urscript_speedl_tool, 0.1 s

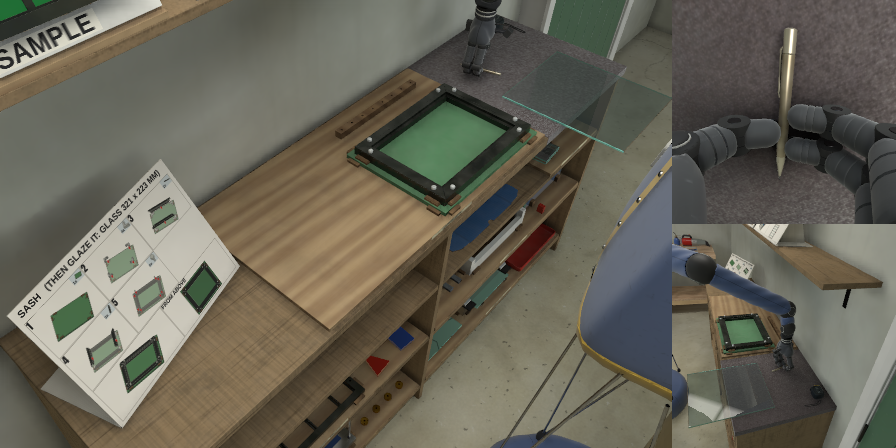R 425 1122 1712, 1 100 1, -45 1 -90, 4, tips 0 -14 158, 15 12 160, -15 12 160. Base. Camera 1124, 0 73 69, 100 0 0

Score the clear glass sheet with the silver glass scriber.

speedl(in_tool([0.000, 0.000, 0.000, 0.00, 0.00, 0.00]), a=5)
rq_move(255)
set_thumb([0.000, 0.030, -0.021])
set_index([0.000, -0.023, -0.020])
set_middle([0.000, -0.022, -0.019])
set_base([0.000, 0.000, 0.00])
